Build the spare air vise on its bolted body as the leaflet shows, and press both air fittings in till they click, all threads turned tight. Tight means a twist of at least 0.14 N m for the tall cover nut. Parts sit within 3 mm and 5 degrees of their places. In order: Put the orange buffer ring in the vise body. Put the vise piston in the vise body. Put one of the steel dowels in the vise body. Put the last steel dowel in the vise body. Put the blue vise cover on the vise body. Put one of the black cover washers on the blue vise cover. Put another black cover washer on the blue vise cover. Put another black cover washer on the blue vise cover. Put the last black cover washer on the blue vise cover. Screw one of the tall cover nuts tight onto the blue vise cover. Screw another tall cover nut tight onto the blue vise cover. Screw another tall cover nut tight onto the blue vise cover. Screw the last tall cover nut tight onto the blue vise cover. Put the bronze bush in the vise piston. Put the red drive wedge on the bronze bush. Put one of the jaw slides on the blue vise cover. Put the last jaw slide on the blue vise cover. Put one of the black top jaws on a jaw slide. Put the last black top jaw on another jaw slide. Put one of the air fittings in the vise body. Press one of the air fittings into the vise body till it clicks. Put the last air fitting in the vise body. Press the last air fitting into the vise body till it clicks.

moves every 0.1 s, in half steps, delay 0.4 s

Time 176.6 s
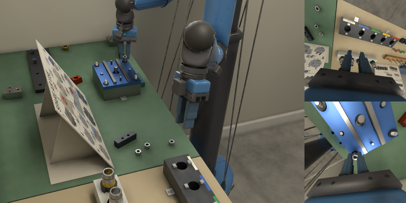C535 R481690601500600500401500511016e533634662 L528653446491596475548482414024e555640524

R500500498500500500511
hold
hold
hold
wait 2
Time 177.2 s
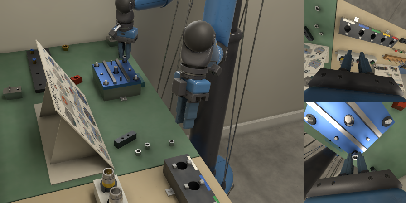C535 R481690601500600500405500530016e533634661 L528653446491596475548482414024e555640524

R500500500500472500500
R500500502500426500500
R500500502500396500500
R500500500500388500500
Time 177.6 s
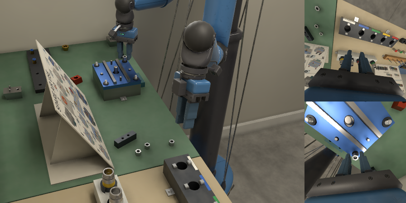C535 R481690601500600500405500530027e533634661 L528653446491596475548482414024e555640524

R500500500500388500500
R500500500500386500500
R500498500500386500500
R500498500500386500500
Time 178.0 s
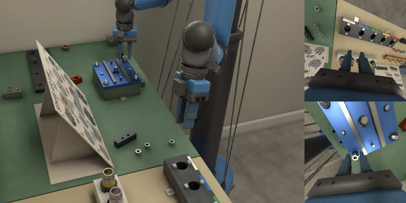C535 R481690601500600500402500482027e533634661 L528653446491596475548482414024e555640524

R500500500500386500500
R500500500500388500500
R500500500500388500500
R500500500500386500500
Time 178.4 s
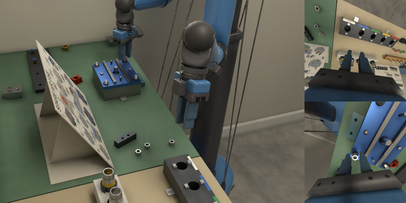C535 R481690601500600500450500413027e533634662 L528653446491596475548482414024e555640524

R500500500500386500500
R500500500500386500500
R500500500500386500500
R500500500500388502500
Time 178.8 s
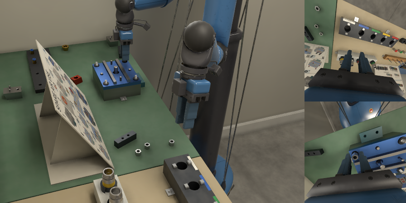C535 R481690601500600500534500406027e533634661 L528653446491596475548482414024e555640524

R500498500500388502500
R500498500500386500500
R500500500500386500500
R500500500500386500500
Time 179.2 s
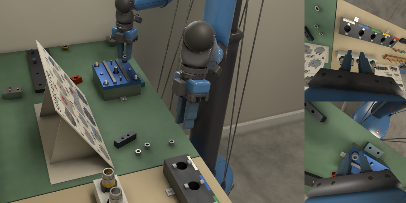C535 R481690601500600500594499466027e533634661 L528653446491596475548482414024e555640524

R500500502500386500500
R500500500500386502500
R500500500500386502500
R500500500500388500500
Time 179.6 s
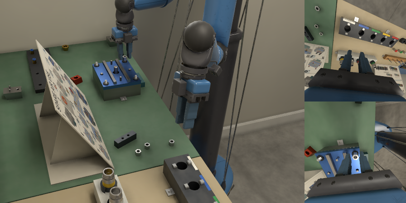C535 R481690601500600499587500550027e533634661 L528653446491596475548482414024e555640524

R500500500500414500480
R500500500500458500500
hold
hold
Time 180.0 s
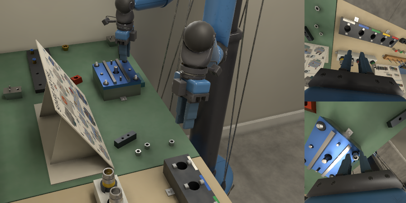C535 R481690601500600500517500599027e533634661 L528653446491596475548482414024e555640524

hold
hold
R500498500500526500500
R500498500500572500500
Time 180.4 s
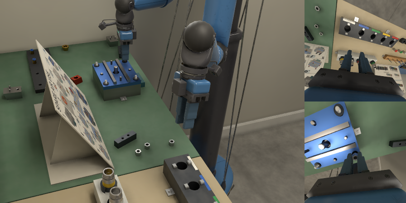C535 R481690601500600500477500597017e533634661 L528653446491596475548482414024e555640524

R500498500500604500500
R500498500500612500500
R500498498500614500500
R500498498500614500500
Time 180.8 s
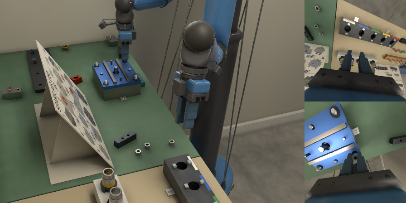C535 R481690601500600500493500600016e533634661 L528653446491596475548482414024e555640524

R500498498500612500500
R500498498500614500500
R500498498500614500500
R500498498500614500500
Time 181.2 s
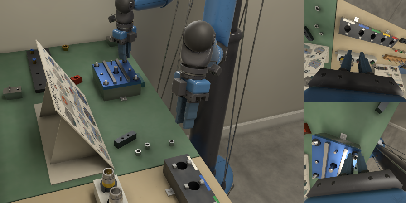C535 R481691601500600500571500570016e533634661 L528653446491596475548482414024e555640524

R500498498498614500500
R500498498500612500500
R498498498500612500500
R498498498498614500500
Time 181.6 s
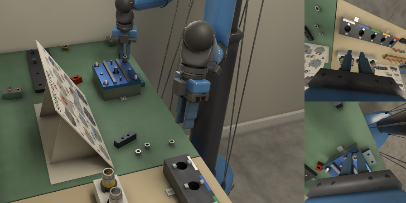C535 R481691601500600500600500491016e533634661 L528653446491596475548482414024e555640524

R498498498500614500500
R498498498500614500500
R498498498500614502500
R498498498500614502500
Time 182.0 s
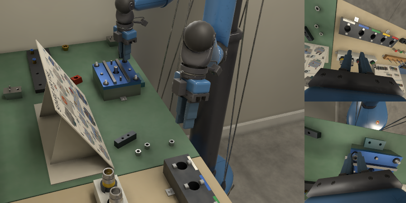C535 R481691601500600500557500418016e533634661 L529653446491596475548482414024e555640524

R498498498498614500500
R498498500500614500500
R498498500500614502500
R498498500500614502500
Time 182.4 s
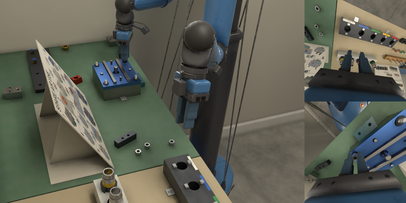C535 R481691601500600500473500404016e533634661 L528653446491596475548482414024e555640524

R498498500500612500500
R498498500500612500500
R498498500500588500500
R500498500500542500500
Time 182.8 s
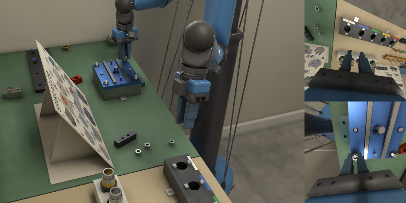C535 R481691601500600500409500459016e533634661 L529653445491596475548482414024e555640524

hold
hold
hold
R500498500500500500511
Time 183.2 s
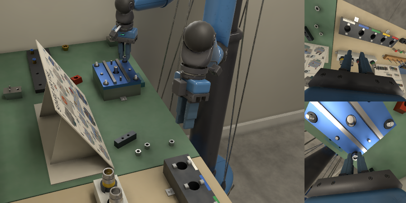C535 R481691601500600500404500528016e533634661 L529653446491596475548482414024e555640524

hold
hold
hold
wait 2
R500500500500474500500
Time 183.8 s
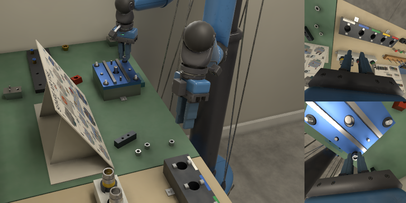C535 R481691601500600500404500530016e533634661 L528653446491596475548482414024e555640524

R500500500500428500500
R500500502500396500500
R500500502500388500500
R500500500500386500500
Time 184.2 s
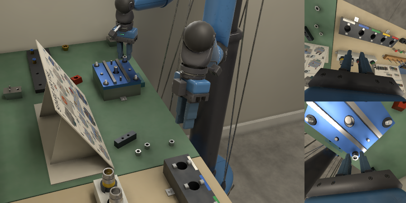C535 R481691601500600500404500530027e533634661 L528653446491596475548482414024e555640524

R500500500500386500500
R500500500500386500500
R500500500500386500500
R500500500500388500500
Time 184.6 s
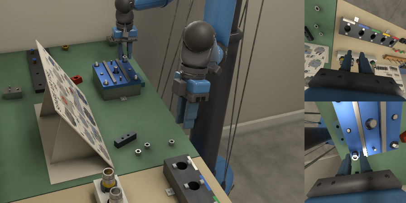C535 R481691601500600500407500462027e533634661 L528653446491596475548482414024e555640524

R500498500500388500500
R500498500500386500500
R500500500500386500500
R500500500500386500500
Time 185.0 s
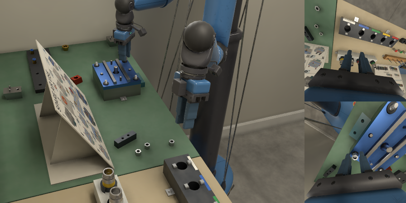C535 R481691601500600500470500405027e533634661 L528653446491596475548482414024e555640524

R500500500500386500500
R500500500500388500500
R500500500500388500500
R500500500500386500500
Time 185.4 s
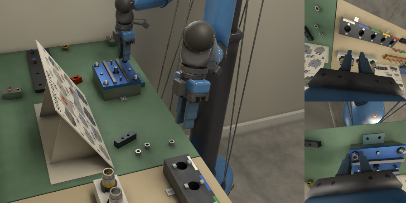C535 R481691601500600500554500416027e533634661 L528653446491596475548482414024e555640524

R500500500500386500500
R500498502500386500500
R500498502500386500500
R500500500500388502500
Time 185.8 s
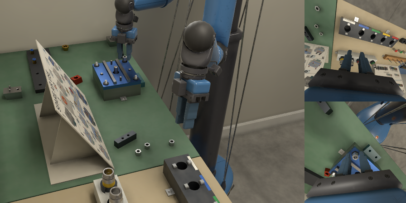C535 R480691601500600500599500486027e533634661 L528653446491596475548482414024e555640524

R500500500500388502500
R502500500500386500500
R500500500500386500500
R500500500500412500480
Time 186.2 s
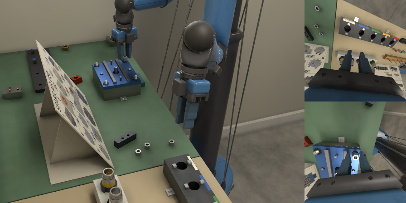C535 R480691601500600500574500568027e533634661 L528653446491596475548482414024e555640524

R500500500500460500500
R500500500500490500500
hold
hold
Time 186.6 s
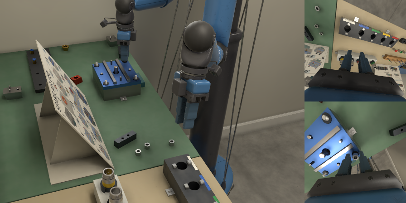C535 R481691601500600500496500600027e533634661 L528653446491596475548482414024e555640524

R500498500
hold
hold
hold
hold
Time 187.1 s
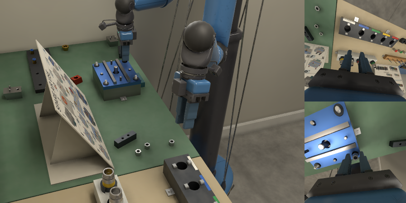C535 R481691601500600500478500597027e533634661 L528653446491596475548482414024e555640524

R500500500500526500500
R500500500500572500500
R500500500500604500500
R500500500500612500500
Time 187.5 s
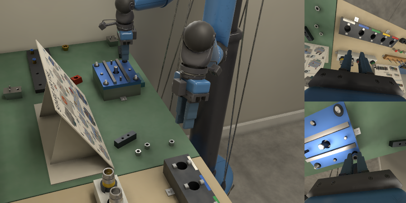C535 R481691601500600500478500597016e533634661 L528653446491596475548482414024e555640524

R500500498498612500500
R500500498498614500500
R500500498500614500500
R500500498500614500500
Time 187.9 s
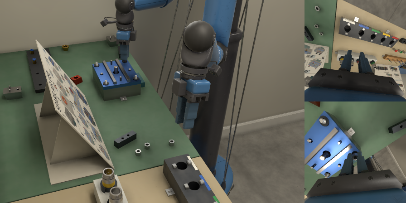C535 R481691601500600500525500597016e533634661 L528653446491596475548482414024e555640524

R500500498498614500500
R500500498498614500500
R500500498500612500500
R500500498500612500500
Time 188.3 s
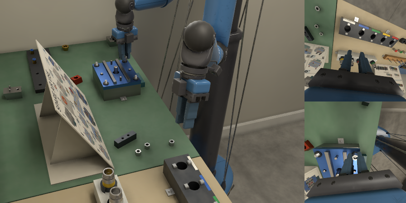C535 R481691601500600500590500543016e533634661 L528653446491596475548482414024e555640524

R498500498498614500500
R498500498498614500500
R498500498500614500500
R498500498500614500500
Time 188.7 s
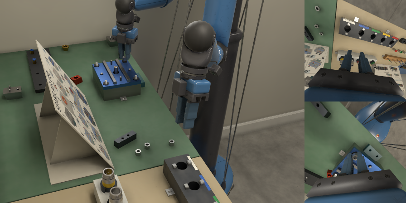C535 R481691601500600500591500459016e533634662 L528653446491596475548482414024e555640524

R498500498498612500500
R498500498498612500500
R498500498500614500500
R498500500500614502500
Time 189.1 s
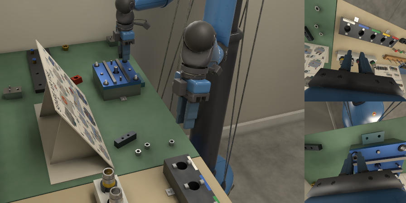C535 R481691601500600500527500404016e533634661 L529653446491596475548482414024e555640524

R498500500500614502500
R498500500500614500500
R498500500500614500500
R498500500500614500500
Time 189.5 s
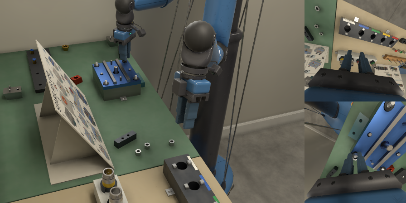C535 R481691601501600500444500417016e533634661 L529653446491596475548482414024e555640524

R498500500500588500500
R500500500500540500500
R500500500500510500500
hold
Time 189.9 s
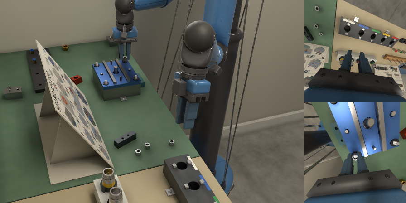C535 R481691601500600500401500490016e533634661 L529653445491596475548482414024e555640524

hold
R500500500500500500511
hold
hold
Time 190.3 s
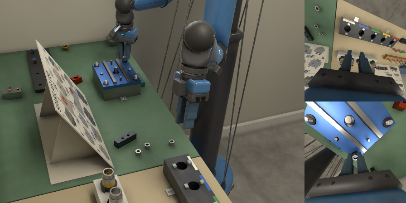C535 R481691601500600500404500530016e533634661 L528653446491596475548482414024e555640524

hold
hold
hold
R500500500500474500500
R500500500500426500500
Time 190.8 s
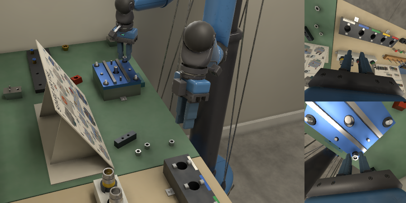C535 R481691601500600500405500530027e533634661 L528653446491596475548482414024e555640524

R500500500500396500500
R500498500500388500500
R500498500500386500500
R500500500500386500500
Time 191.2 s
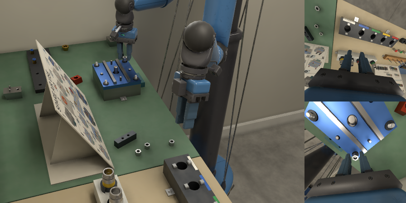C535 R481691601500600500401500514027e533634661 L528653446491596475548482414024e555640524

R500500502500388500500
R500500502500388500500
R500500500500386500500
R500500500500386500500
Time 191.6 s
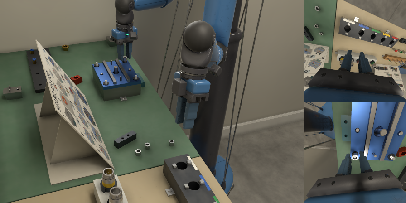C535 R481691601500600500425500434027e533634661 L528653446491596475548482414024e555640524

R500500500500386500500
R500500500500386500500
R500500500500388500500
R500498500500388500500
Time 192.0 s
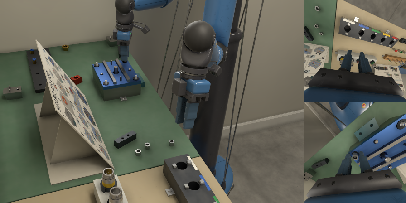C535 R481691601500600500502500400027e533634661 L528653446491596475548482414024e555640524

R500498500500386500500
R500500500500386500500
R500500500500386500500
R500500500500386500500
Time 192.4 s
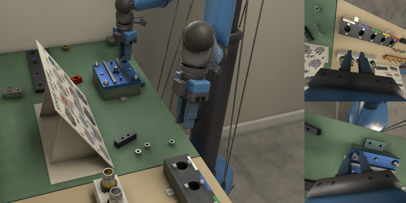C535 R481691601500600500578500437027e533634661 L528653446491596475548482414024e555640524

R500500500500388500500
R500500500500388502500
R500500500500386502500
R500498500500386500500
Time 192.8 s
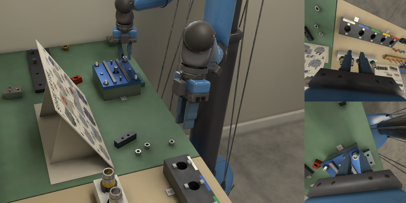C535 R481691601500600500598500520027e533634661 L528653446491596475548482414024e555640524

R500498500500386500500
R500500500500388500500
R500500502500414500480
R500500500500458500500
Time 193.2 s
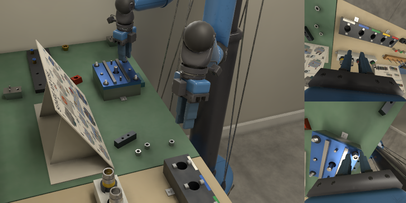C535 R481691601500600500548500588027e533634661 L528653446491596475548482414024e555640524

hold
hold
hold
hold
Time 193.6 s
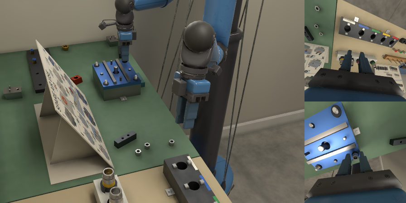C535 R481691601500600500479500598027e533634661 L528653446491596475548482414024e555640524

hold
hold
R500500500500526500500
R500500500500572500500
R500500500500604500500
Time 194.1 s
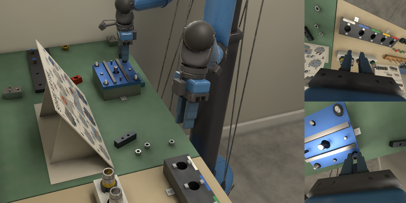C535 R480691601500600500478500597016e533634661 L528653446491596475548482414024e555640524

R500500500498612500500
R500500498498614500500
R500500498500614500500
R500500498500612500500
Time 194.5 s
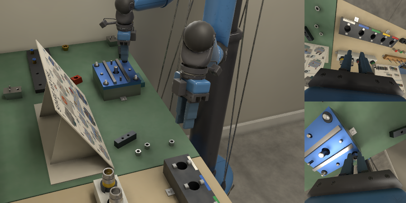C535 R480691601500600500514500599016e533634661 L528653446491596475548482414024e555640524

R500500498500614500500
R500500498500614500500
R500500498500612500500
R500500498498614500500
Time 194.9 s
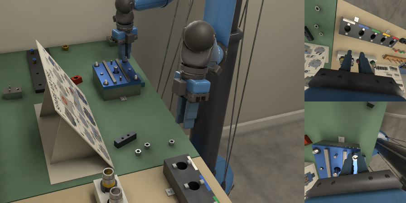C535 R481691601500600500585500553016e533634661 L528653446491596475548482414024e555640524

R500500498498614500500
R498500498500614500500
R498500498500614500500
R498500498500614500500
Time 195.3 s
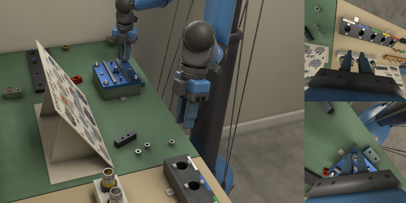C535 R481691601500600500595500470016e533634661 L528653446491596475548482414024e555640524

R498500498498614500500
R498500498498614500500
R498500498500614500500
R498500498500612500500
